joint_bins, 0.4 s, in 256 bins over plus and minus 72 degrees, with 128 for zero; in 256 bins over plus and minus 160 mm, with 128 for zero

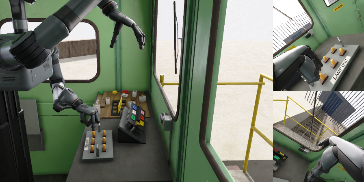R joints 80 65 -35 95 -108 100 -139, 561 -151 520, 0 0 -100, 100 0 0, 96, tips 17 -13 122, 29 106 123, 6 107 125, -18 107 121. L joints -5 31 -66 121 -41 -57 69, 373 -18 76, 30 -15 -94, -91 24 -33, 0, tips 24 -44 81, 24 -48 124, 6 -44 75, -13 -40 67. Torso joints 776. Base. Camera 655 -1095 639, -5 95 -31, 100 6 1

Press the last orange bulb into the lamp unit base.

128 128 128 128 128 128 128 255 128 128 128 128 128 128 128 128 128 128 128 128 124 135 131 129 126 134 132 0 128 128 128 128 127 129 128 128 128 128 128 128 128 128 128 128
